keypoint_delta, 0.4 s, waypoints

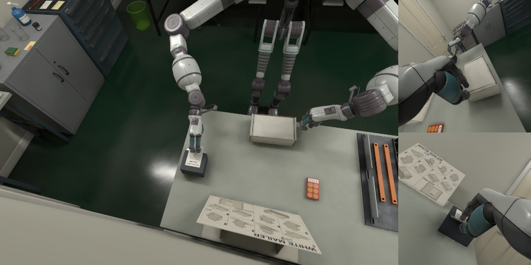R -129 1008 443, -9 81 -58, -13 -59 -80, 8, tips 22 44 152, 30 71 155, 6 74 154. L 416 938 505, -17 98 1, 98 17 -1, 8, tips 22 -44 153, 30 -72 155, 6 -72 154. Base. Camera 1094, -10 88 47, 99 12 0

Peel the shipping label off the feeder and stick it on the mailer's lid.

R500501499499496495501505508t500502499i500495498m500500500 L500500499495500501504501501t500499500i500500500m500500500 B500500500
